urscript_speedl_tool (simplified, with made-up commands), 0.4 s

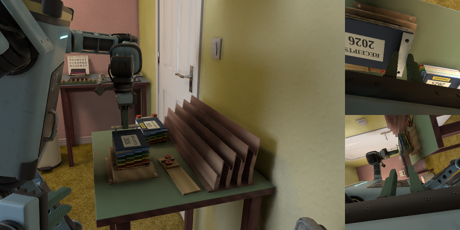R -200 310 416, 19 16 97, -3 99 -16, 24. L -167 330 888, 0 100 -1, -28 1 96, 18. Base. Camera 470, 1 31 95, 100 -2 0

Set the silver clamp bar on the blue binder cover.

right: speedl(in_tool([0.000, 0.000, 0.000, 0.00, 0.00, 0.00]), a=5)
right: rq_move(198)
left: speedl(in_tool([-0.001, -0.002, 0.007, 0.00, 0.00, 0.00]), a=5)
left: rq_move(228)
set_base([0.000, 0.000, 0.000])
